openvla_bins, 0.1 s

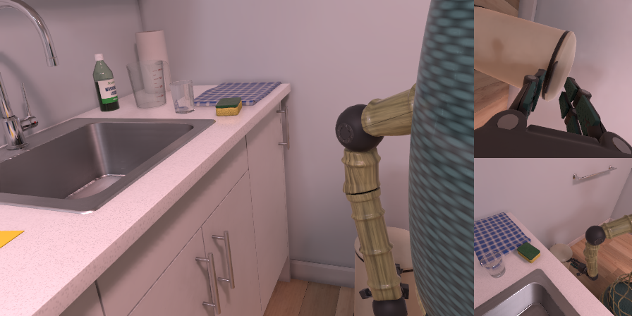R 484 366 1257, 36 -12 92, 0 -99 -12, 37. Camera 1209, -9 -93 -36

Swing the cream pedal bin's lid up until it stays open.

131 127 135 128 128 128 85
